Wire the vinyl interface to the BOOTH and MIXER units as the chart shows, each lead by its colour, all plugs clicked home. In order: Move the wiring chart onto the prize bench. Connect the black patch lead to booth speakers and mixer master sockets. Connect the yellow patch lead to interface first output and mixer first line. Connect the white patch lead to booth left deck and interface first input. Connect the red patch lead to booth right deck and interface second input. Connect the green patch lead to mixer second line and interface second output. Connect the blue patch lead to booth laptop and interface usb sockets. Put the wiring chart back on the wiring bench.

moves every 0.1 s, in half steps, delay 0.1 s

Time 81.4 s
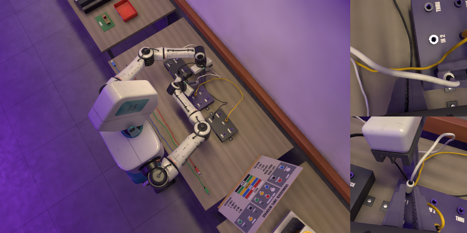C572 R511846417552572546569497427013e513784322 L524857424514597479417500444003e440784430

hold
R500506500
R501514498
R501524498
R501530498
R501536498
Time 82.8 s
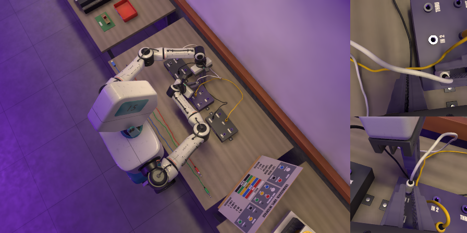C572 R511850417553570548569498428013e513787321 L523857424514597479417500444003e440784430

R500504497
hold
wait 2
R500500497496500502500
R500496497495498504500
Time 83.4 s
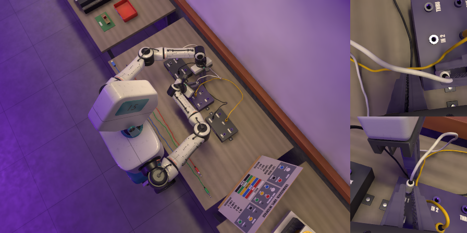C572 R511850417552571547569498428013e513787321 L523857424514597479417500444003e440784430

R500494497
R500492497
hold
hold
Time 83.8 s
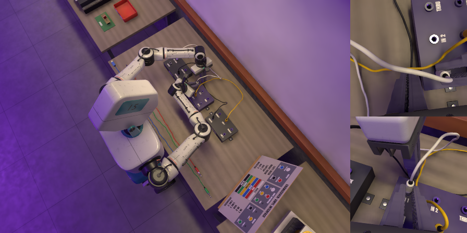C572 R512850417550573547570498428013e513787321 L524857424514597479417500444003e440784430

hold
R500488497500502500500
R500484497498504499500
R500480497
R500474497e501480506
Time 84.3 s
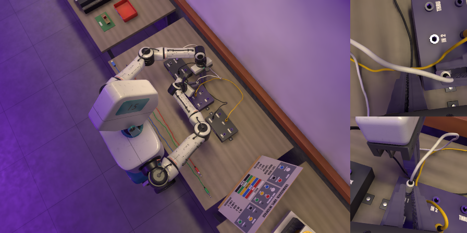C572 R512850417550574545569498428013e513786321 L524857424514597479417500444003e440784430

R500468497
R500466497
R500466497
R501476498
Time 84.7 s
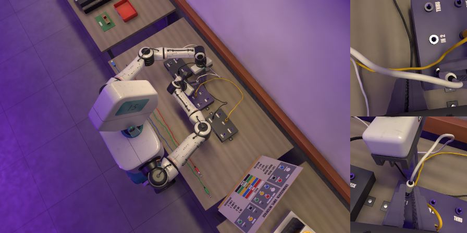C572 R511844417551573546569498427013e514783321 L523857424514597479417500444003e440784430

R502484501
R500490500
R500494500
hold
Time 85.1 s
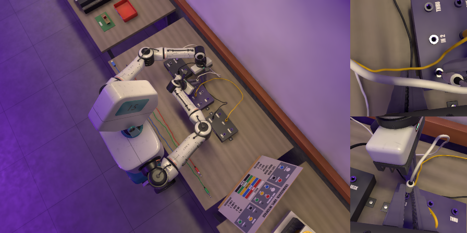C572 R511841417551573545569497427013e514781321 L524857424514597479417500444003e440785430

hold
hold
R500504500503500502500
R499506502506498505500
R500510500505498504500
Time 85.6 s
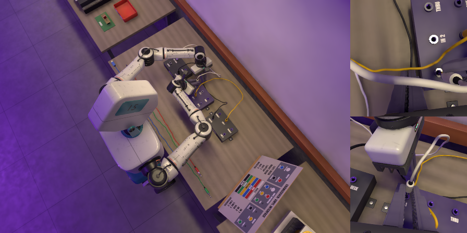C572 R511841417550573546569499427013e514781321 L523857424514597479417500444003e440785430

R500512500
R500512500
R500510500
R500510500
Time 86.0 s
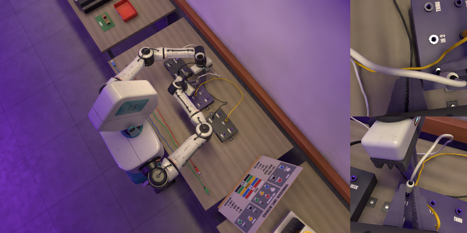C572 R511844417549573548569501428013e515783320 L523857424514597479417500444003e440785430

R500508500
hold
hold
hold
R500512500
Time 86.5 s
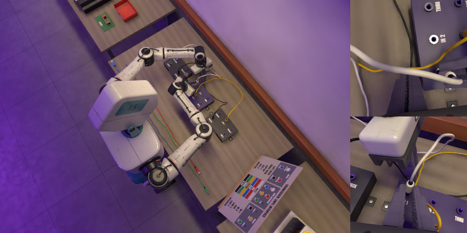C572 R511845417549573548569501428013e515784320 L523857424514597479417500444003e440785430

R500524500
R499530502
R499534502e496512499
R499536502e494510501
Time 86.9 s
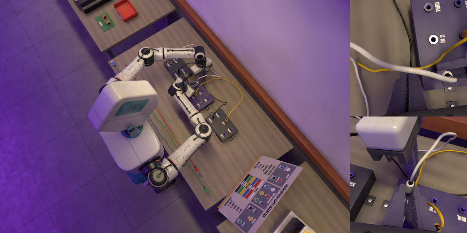C572 R511848417549572548569501428013e514786320 L523857424514597479417500444003e440784430

R500540500
R500532500
R500534500
hold
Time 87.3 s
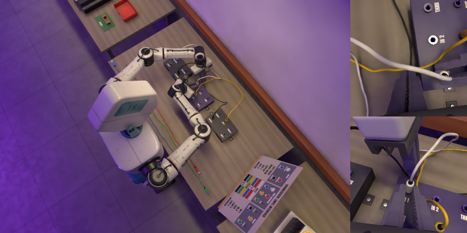C572 R511850417550571549569501428013e514787320 L523857424514597479417500444003e440784430

R498532499495500506500
R498520499
R498508499
R498506499
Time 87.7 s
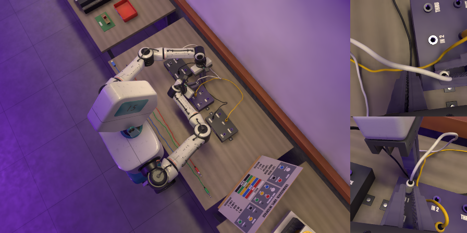C572 R511850417551571549569501428013e514787320 L523857424514597479417500444003e440784430

hold
R498504499
hold
R498504499498500503514
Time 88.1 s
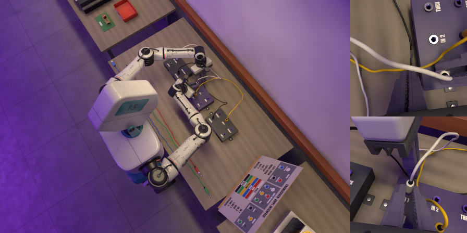C572 R512850417549572548569501428013e514787320 L523857424514597479417500444003e440784430

hold
R500502500499500502500
hold
hold
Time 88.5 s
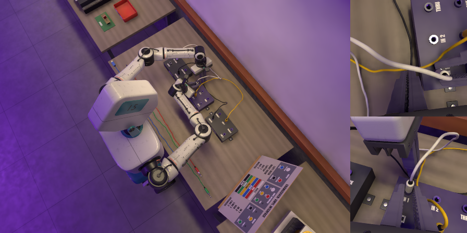C572 R512850417549573548569501428026e514787320 L523857424514597479417500444003e440784430

hold
hold
hold
R496490495 L498472503
R491482491 L493440507
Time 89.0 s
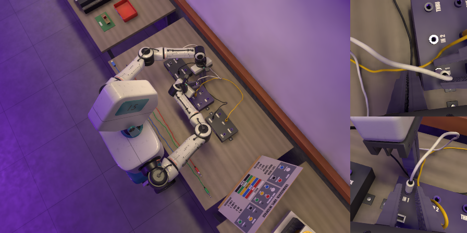C572 R511850417549573548569501428027e514787320 L523857424514597479417500445003e440784430

R491474486 L487416511e486456517
R490470483497498500500 L485406514502500501500
R492466480494496501500e514470495 L482402514
R493464475493496500500 L479400515502502501500
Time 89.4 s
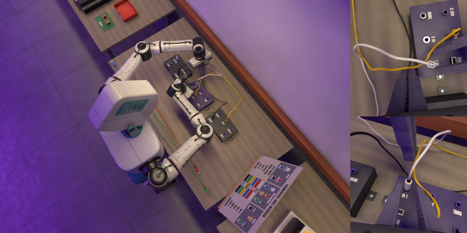C572 R510845414548574548569501428027e516784319 L521840427514597480417501444003e437776433

R495460469490496500500 L474400519505500504500
R496458465489494502500 L472402519505500506500
R501456454484492501500 L465406522507500507500e492448501
R505454445479490502500 L458410521508500506500e482448504
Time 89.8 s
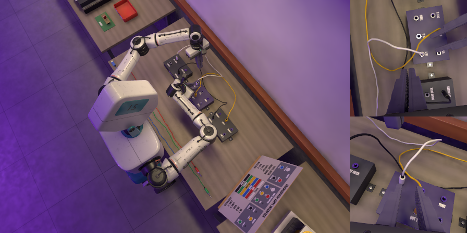C572 R508835406545578544573496432027e520778316 L515815431512598483417500445003e434766435

R511450437473488503500 L448420524511500508500e479456505
R516450430469486502500 L444434526515500511500e478464504
R520454428468484504500 L445454525515500511500e477470505
R521460429467484505509 L445474522515500511533e473476507
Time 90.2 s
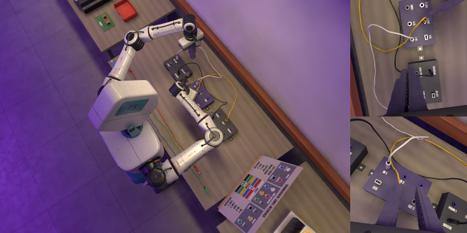C572 R511824391540586531580484442027e526768309 L503798437506600493417501445003e429756436

R523464430466484503500 L446486520515500511500e468472507
R525468431466484503500 L446492520515500511500e467472505
R524470429466484503500e509466474 L443496521515500513500e463470503
R524472429468484504500e505450472 L443500521515500513500e463472503
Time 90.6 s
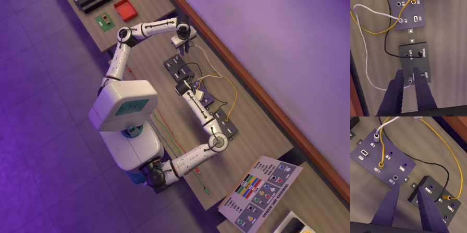C572 R516816376534593514587474458036e530761302 L491795441498600505417501445031e421750438

R523476428468484504500e502438470 L440502521516500512500e460476504
R521478426466484503500e497436470 L439504523516500512500e459480502
R519482425466484503500e493440473 L439508523516500512500e458480500
R518484424468484504500e490444473 L436510523516500512500e457484501
